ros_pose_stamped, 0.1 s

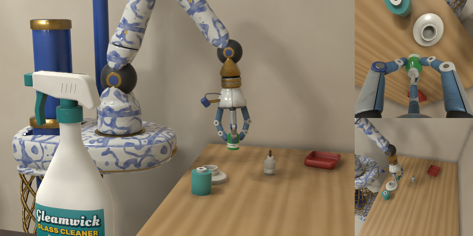R 418 9 939, 7 -2 -100, -17 98 -4, 31, tips 0 -24 146, 21 12 146, -19 11 146. Base. Camera 604 -1340 1285, -25 94 -21, 97 26 0
pose: {position: {x: 0.4180, y: 0.0090, z: 0.9390}, orientation: {x: -0.087, y: 0.995, z: -0.015, w: 0.035}}
gripper: {position: 0.0306}
thumb: {thumb_x: 0.0000, thumb_y: -0.0236, thumb_z: 0.1462}
index: {index_x: 0.0207, index_y: 0.0119, index_z: 0.1462}
middle: {middle_x: -0.0195, middle_y: 0.0113, middle_z: 0.1462}
base: {forward: 0.0000, left: 0.0000, turn_left: 0.000}

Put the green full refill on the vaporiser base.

pose: {position: {x: 0.3700, y: 0.0058, z: 0.9243}, orientation: {x: -0.087, y: 0.996, z: -0.015, w: 0.030}}
gripper: {position: 0.0160}
thumb: {thumb_x: 0.0000, thumb_y: -0.0144, thumb_z: 0.1427}
index: {index_x: 0.0076, index_y: 0.0040, index_z: 0.1402}
middle: {middle_x: -0.0069, middle_y: 0.0051, middle_z: 0.1410}
base: {forward: 0.0001, left: 0.0000, turn_left: 0.000}
